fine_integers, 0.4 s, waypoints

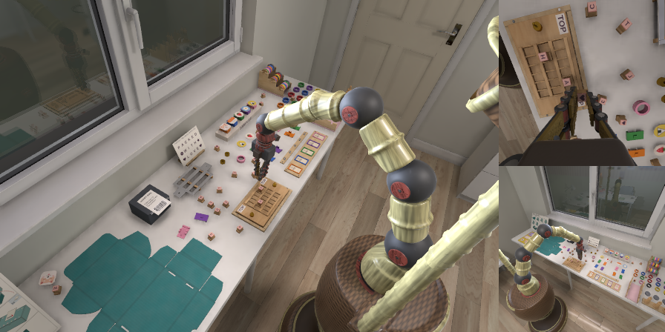R 650 15 95, 0 0 -100, 99 15 0, 17. Base. Camera 21 688 1085, 50 -48 -72, -64 -77 7
65025,1520,9454,20434,23833,31,1732,0,0,0

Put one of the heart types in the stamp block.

55964,-880,9207,18468,25432,-21,1158,1,1,1
